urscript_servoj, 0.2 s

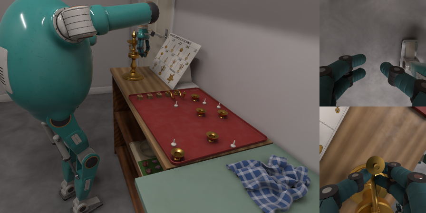R joints 102 29 -84 70 99 -98 -131, 494 -63 989, -9 -24 -97, -97 -19 14, 2, tips 0 -10 145, 12 10 146, -12 9 147. L joints 24 44 -97 70 -158 27 -7, 130 330 427, 1 0 -100, 0 -100 0, 20, tips 0 19 146, 12 -18 147, -12 -18 147. Torso joints 487. Base. Camera -338 -1010 1314, 64 60 -48, 71 -70 8
servoj([1.7808, 0.5104, -1.4622, 1.2269, 1.7216, -1.7176, -2.2864]) # right
rq_move(250) # right
set_thumb([0.000, -0.010, 0.145]) # right
set_index([0.012, 0.010, 0.146]) # right
set_middle([-0.012, 0.009, 0.147]) # right
servoj([0.4127, 0.7623, -1.6991, 1.2297, -2.7551, 0.4729, -0.1304]) # left
rq_move(215) # left
set_thumb([0.000, 0.019, 0.146]) # left
set_index([0.012, -0.018, 0.147]) # left
set_middle([-0.012, -0.018, 0.147]) # left
set_torso([0.487])
set_base([0.000, 0.000, 0.0000])

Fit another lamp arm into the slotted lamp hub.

servoj([1.7747, 0.5074, -1.4642, 1.2270, 1.7161, -1.7128, -2.2851]) # right
rq_move(254) # right
set_thumb([0.000, 0.006, 0.138]) # right
set_index([0.012, -0.001, 0.142]) # right
set_middle([-0.012, -0.005, 0.141]) # right
rq_move(214) # left
set_thumb([0.000, 0.019, 0.145]) # left
set_base([0.000, 0.000, -0.0002])
